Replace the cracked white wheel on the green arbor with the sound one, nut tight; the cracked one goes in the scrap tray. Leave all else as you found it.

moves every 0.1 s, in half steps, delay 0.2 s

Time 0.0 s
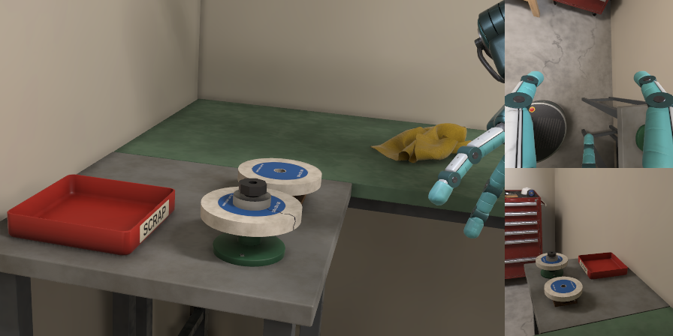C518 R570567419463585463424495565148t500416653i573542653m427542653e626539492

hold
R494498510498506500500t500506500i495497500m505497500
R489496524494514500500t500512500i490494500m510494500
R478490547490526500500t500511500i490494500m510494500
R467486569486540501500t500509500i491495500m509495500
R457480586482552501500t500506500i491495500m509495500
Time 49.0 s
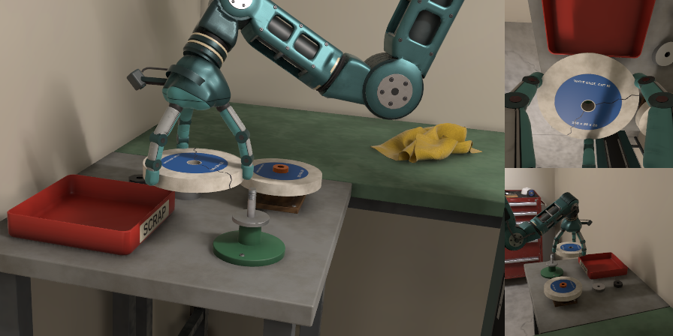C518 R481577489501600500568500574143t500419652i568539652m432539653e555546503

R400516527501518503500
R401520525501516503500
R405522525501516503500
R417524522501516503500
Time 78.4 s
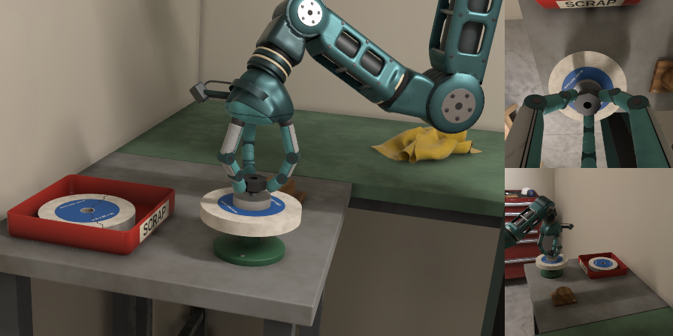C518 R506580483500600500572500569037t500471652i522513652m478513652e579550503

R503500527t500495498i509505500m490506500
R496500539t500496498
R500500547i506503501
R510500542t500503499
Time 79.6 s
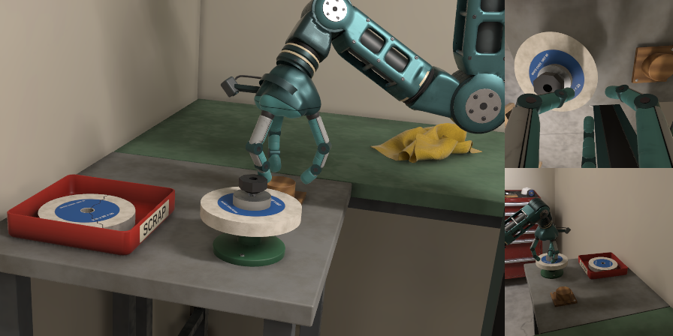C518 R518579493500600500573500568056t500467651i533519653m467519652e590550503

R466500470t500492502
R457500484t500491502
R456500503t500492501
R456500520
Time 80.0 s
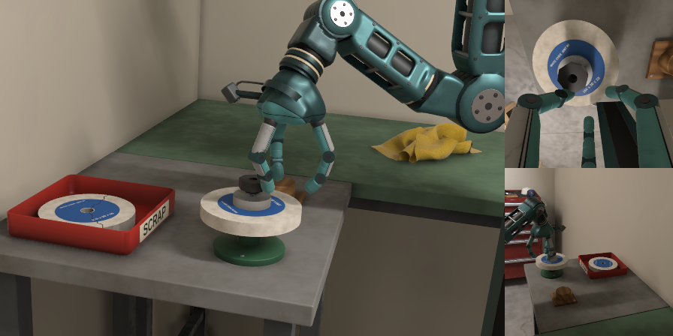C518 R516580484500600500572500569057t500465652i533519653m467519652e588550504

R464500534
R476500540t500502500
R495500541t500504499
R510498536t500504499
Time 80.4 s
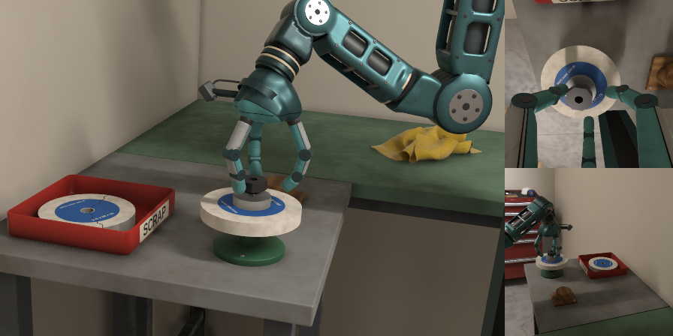C518 R508580486500600500572500569064t500454653i533519653m467519652e581550503

R526500527t500505499
R537500516t500505499
R546502502t500506499
R551500485t500506499
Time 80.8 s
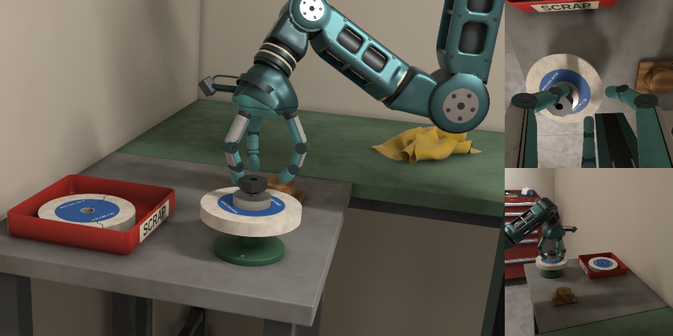C518 R509580494499600500573501568063t500456653i533519653m467519652e582550503

R542500462t500502500
R524500451t500498501
R502502449t500495502
R483502455t500494502
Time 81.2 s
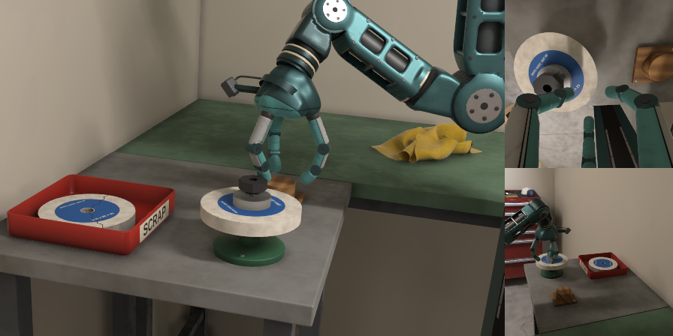C518 R518580492500600500573501568056t500467651i533519653m467519652e592549504

R466502470t500494502
R456500486t500492502
R456500503t500493501
R456500520t500495500
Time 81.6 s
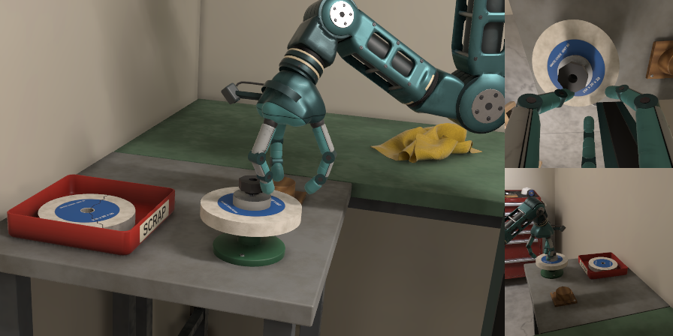C518 R516580483500600500572500569058t500464652i533519653m467519652e586550504

R465502532
R475500540t500502499
R493500542t500504499
R509500538t500505499
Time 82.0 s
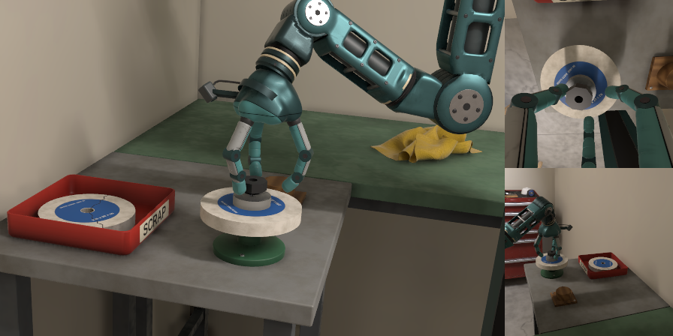C518 R508580486500600500572500569064t500454653i533519653m467519652e581550503

R526500527t500505500
R539500516t500505500
R544500501t500506500
R549500482t500505499
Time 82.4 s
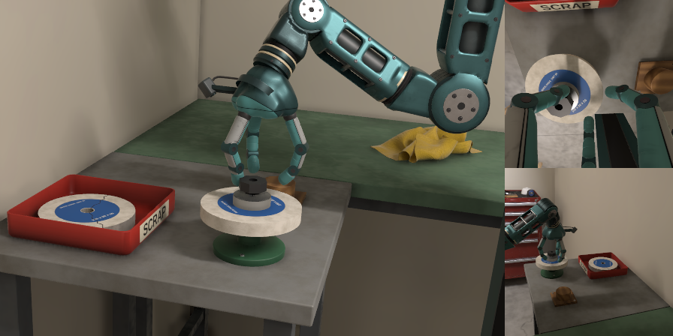C518 R510580495499600500573501568062t500457653i533519653m467519652e584550503

R542500462
R524502451
R502502449t500495501
R482502457t500493502
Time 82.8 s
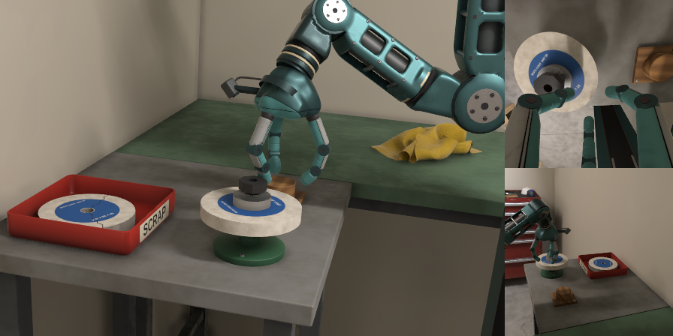C518 R518580493500600500573501568056t500467651i533519653m467519652e591550503

R466502470t500492502
R457502484t500490502
R454500502t500492501
R454500519t500494501
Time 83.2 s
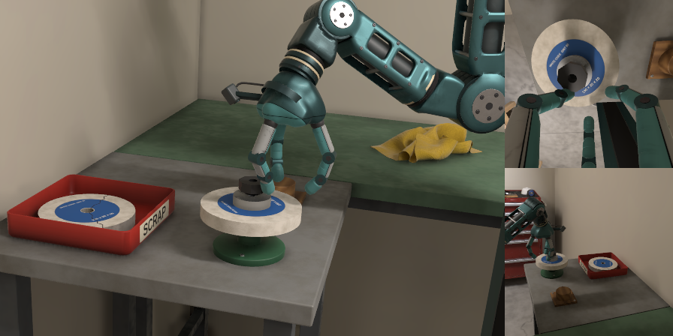C518 R516580483500600500572500569058t500464652i533519653m467519652e587550504

R463500531
R477500538t500502500
R495500541t500504499
R510500536t500505499
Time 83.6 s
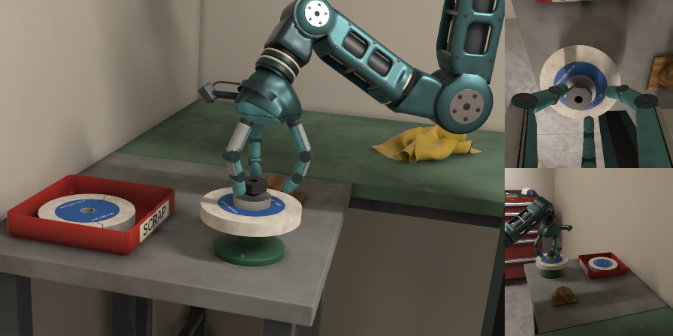C518 R508580486500600500572500569064t500454653i533519653m467519652e581550503

R526500529t500506499
R537500516t500506499
R544500501t500506499
R549500482t500506499
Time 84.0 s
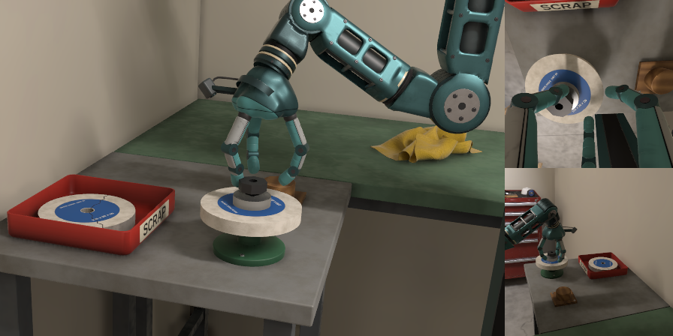C518 R509580494499600499573501568063t500456653i533519653m467519652e582550503

R542500462
R524502451
R502502449t500495501
R483502455t500493502
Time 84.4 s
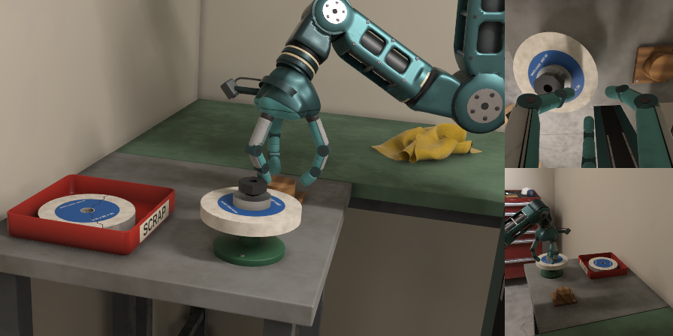C518 R518580493500600500573501568056t500467651i533519653m467519652e591550503

R466502470t500492502
R457502484t500491502
R454500502t500492501
R457500518
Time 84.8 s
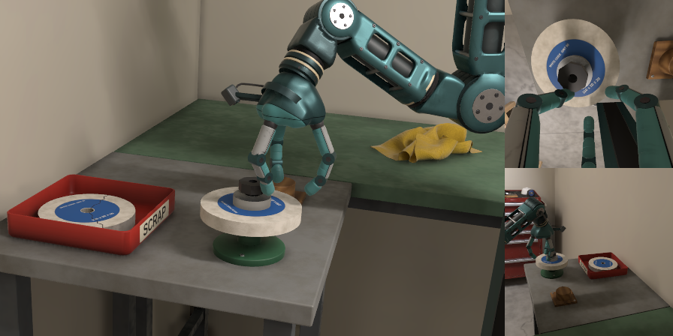C518 R516580484500600500572500569058t500464652i533519653m467519652e589550504

R472500517
R488500508t500502500
Rt500504500
Rt500505500
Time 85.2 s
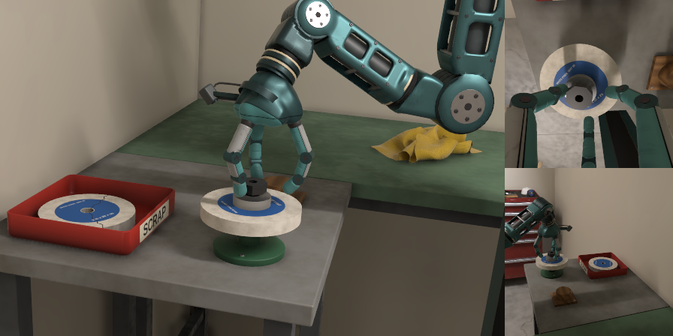C518 R509581485500600500572500569064t500455653i533519653m467519652e582550503

R500500500t500506499
R493502514t500507499
R489502530t500507499
R498502540t500507499
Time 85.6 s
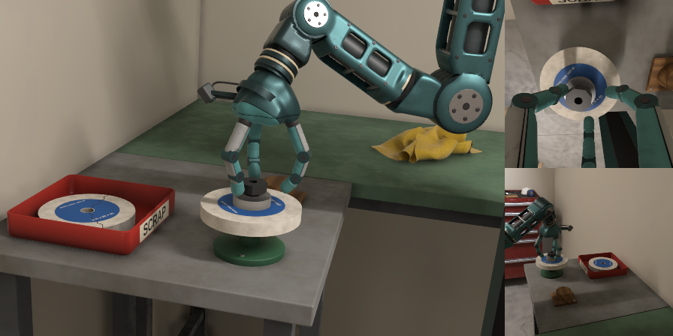C518 R508581485500600500573500569063t500455653i533519653m467519652e581550503

R511500540t500507499
R527500531t500508499
R540500519t500507498
R549500501
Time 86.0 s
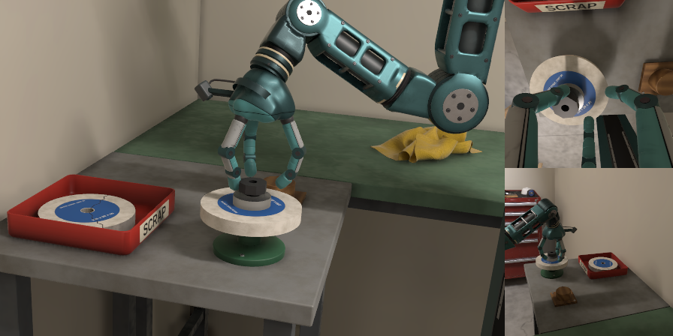C518 R508581493499600500573501568061t500459653i533519653m467519652e583550503

R548500486501496498500
R530490481501482498500
R504480484501468498500t500496501
R475478476500460500500t500496501
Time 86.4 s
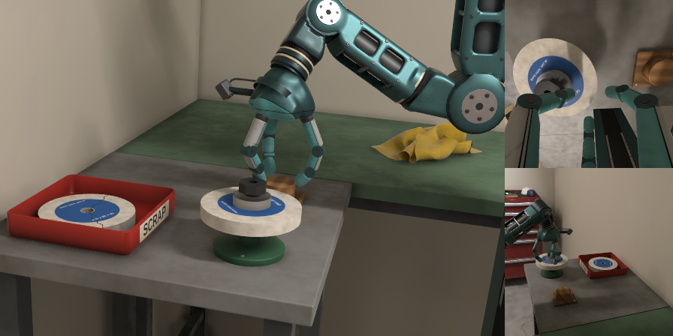C518 R516581494500600500573501569056t500467651i533519653m467519652e589550503

R456482462500460500500t500499501i498499499m502499500
R445490452500460500500t500498502i495497499m504497500
R448500451500460500500t500506499i489493497m510494497
R468512467498462499500t500500501i499499500m501499500
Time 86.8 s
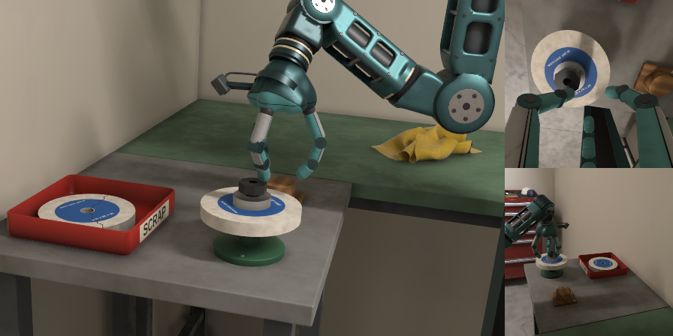C518 R513577489499600500553500585057t500465651i533519653m467519652e581550503

R490522488498462499500t500504499i495497499m505497499
R500520500500462500500t500499501i503502502m497502502
R501512503500462500500t500502500i500500501m500500501
R499506502498464499500t500506501i496497501m504498501
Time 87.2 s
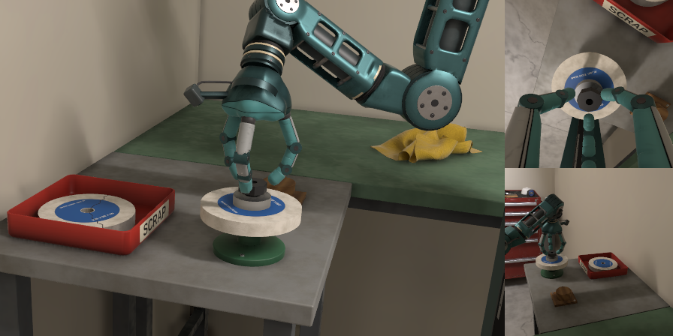C518 R505579482500600500526500597047t500467652i527515651m473516651e570549503

R500504500498468499500t500511500i491495500m510495500
R500500500500480500500t500502500i496498499m504498499
Rt500509496i487492494m513493494
Rt500516492i478487488m521488488
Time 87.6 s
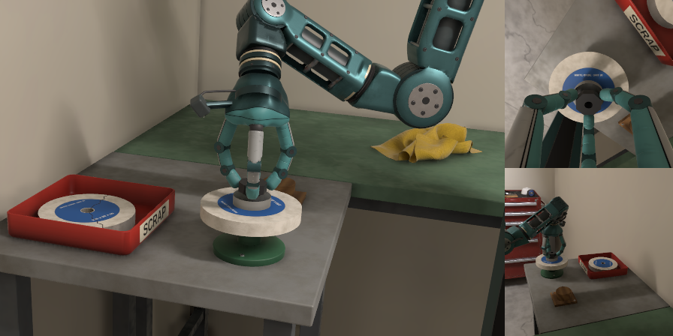C518 R505581482500600500500500600038t500473653i524514653m476514653e566549503

Rt500518492i477487487m523487488
R502498501500504500500
R502498501500514500500t500519491i475486485m525486486
R502498501500528500500t500522489i472484482m528484483
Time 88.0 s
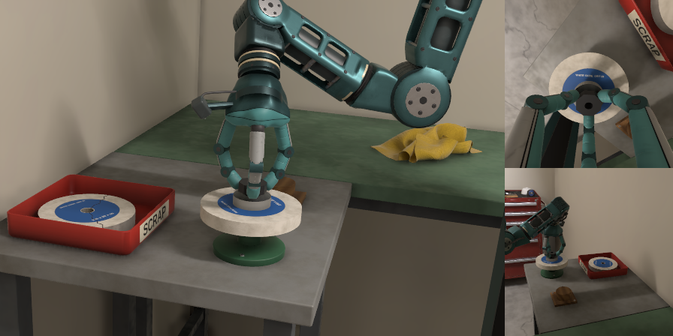C518 R505581482500600500497500600034t500474652i521512652m478513652e566548503

R502498501500546500500t500524488i470482480m530482480
R502498501500560500500
R502498501500564500500
R502498501500566500500
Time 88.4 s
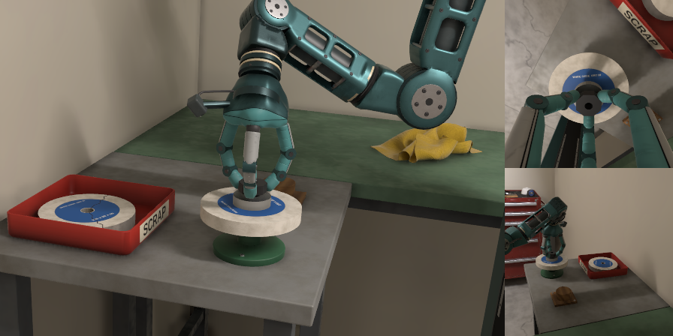C518 R505581482500600500517500599033t500475651i521512651m478513651e569549503

R502496501500566500500
R502496501499566502500
R503498499501566503500
R503496499502562501500
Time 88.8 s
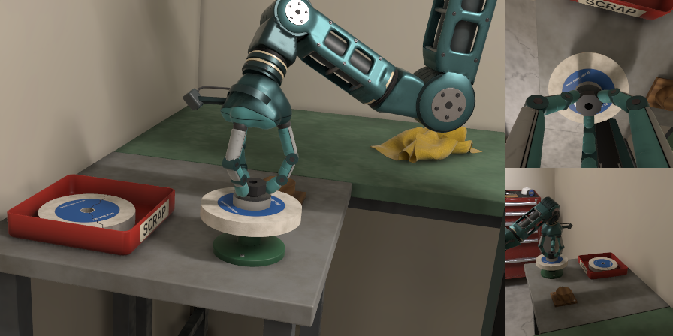C518 R505581482501600500560500580033t500475651i521512651m478513651e576550503

R503496499500540500500
hold
hold
hold
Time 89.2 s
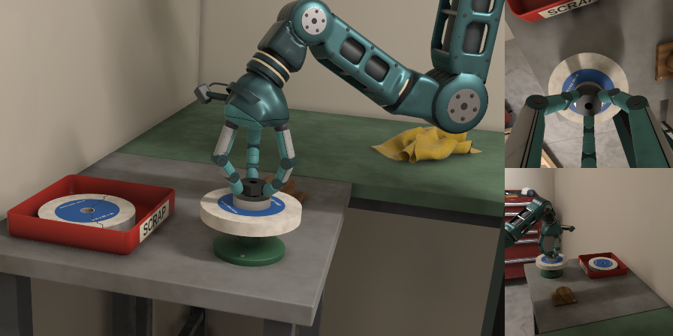C518 R505581482500600500587500550033t500475651i521512651m478513651e580550503

Rt500512495i484490492m516490492
R501496498500496500500t500501500i499500500m501500500
R501496498500494500500t500499500i501500500m499500500
R502496501500494500500t500499500i501501500m499501500
R502498501500488500500t500498499i501501499m499501499
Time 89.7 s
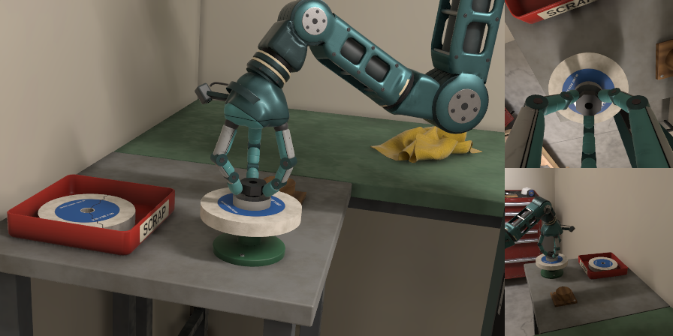C518 R505581482500600500586500551036t500474652i522513652m477513652e580550503

R500500500500476500500t500498499i501501499m498501499
R500500500500450500500t500497500i503501500m497502500
R500500500500426500500t500498500i502501500
R500500500500416500500i503502501m498501501
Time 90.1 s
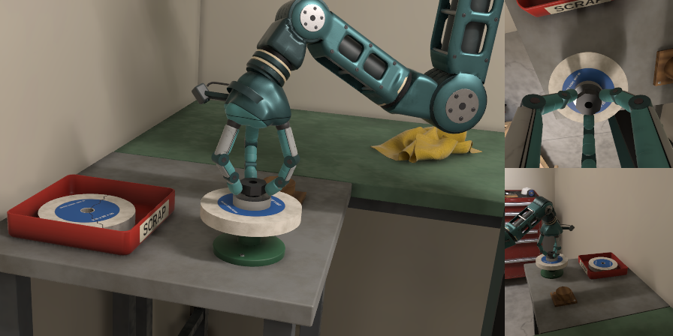C518 R506581482500600500578500562041t500471651i524514651m475514651e579550503

R498500499500414500500t500501501i499499501m501500501
R498500499500414500500t500506501i494496501m506497501
R500500500498418499500t500510501i492495500m509495500
R499498502498448499500t500506498i491495497m509495497
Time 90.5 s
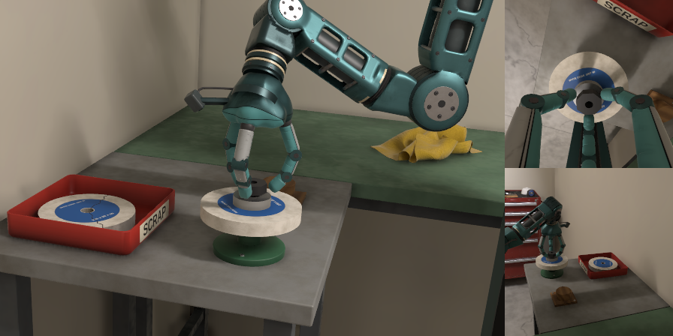C518 R506581482500600500528500596044t500470652i526515652m473515652e572549503

Rt500514493i480489489m519489490
Rt500519490i474485484m524486485
Rt500517492i477487486m522487487
R500498500
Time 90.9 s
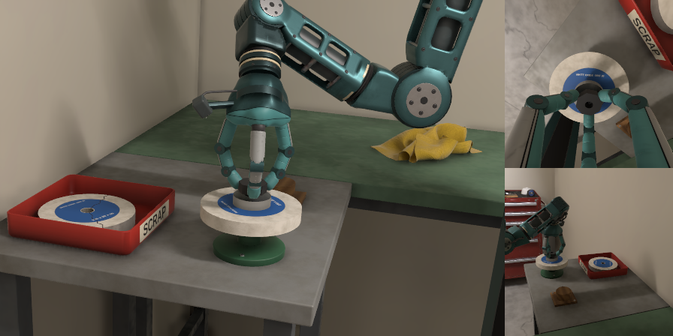C518 R506581482500600500497500600034t500474652i522513652m478512652e566549503

R500498500500514500500
R500498500500528500500
R500498500500546500500
R500498500500558500500
R499498502500564500500
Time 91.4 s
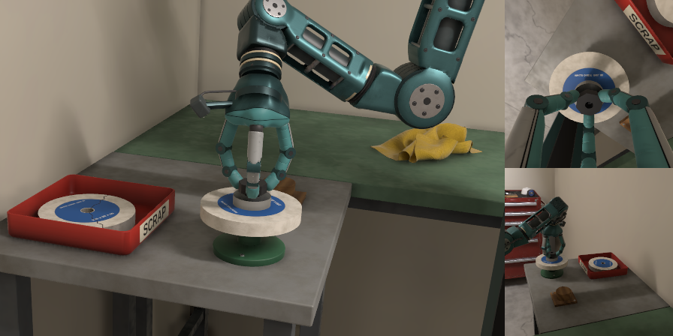C518 R506581482500600500507500600034t500475651i522513652m478512652e568549503

R499498502500566500500
R500498500502566501500
R500498500502564501500t500519491i474485484m525486485
R499498502500564500500
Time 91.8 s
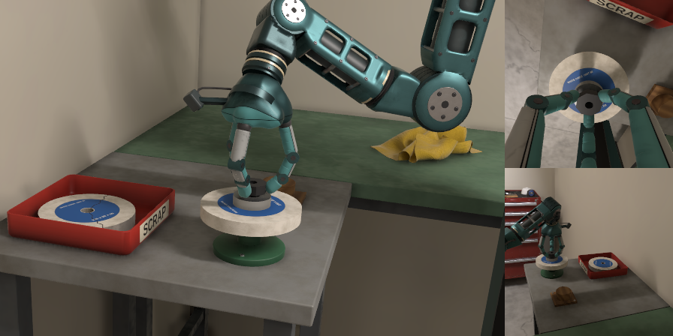C518 R506581482500600500550500586034t500474651i522513652m478512652e575550503

R499498502499562502500
R499496502499540502500
Rt500521490i471483482m528484483
hold
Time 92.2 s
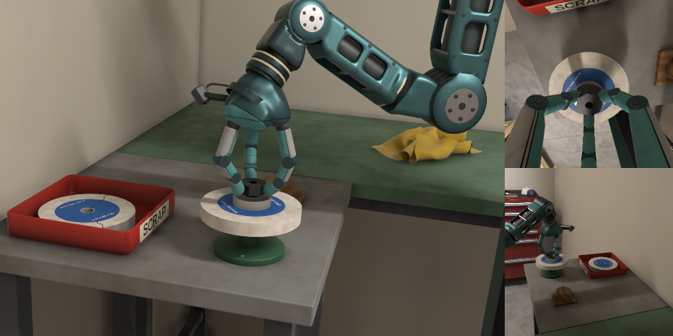C518 R506581482500600500584500554034t500475651i522513652m478512652e580550503

Rt500523489i470482480m529484481
Rt500518491i475485485m524487486
R499496502500498500500t500506497i491495496m509495496
R499496502500496500500t500499500i501500500m499500500
R499496502500494500500t500499500
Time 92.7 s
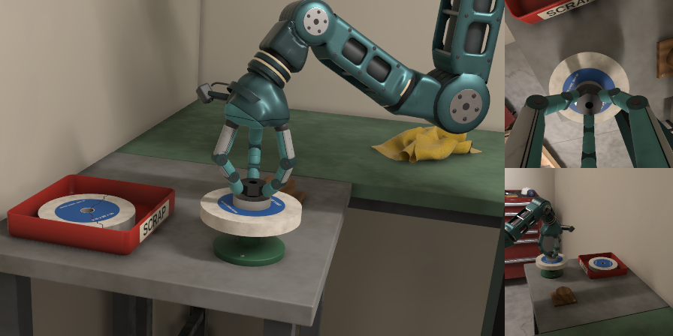C518 R506581482500600500587500549034t500475651i522513652m478512652e580550503

R500498500500492500500t500498500i501501500m499501500
R502500501500488500500t500498500i502501500m499501500
R502500501500476500500t500495500i505503500m496502500
R502500501501450498500m495503500
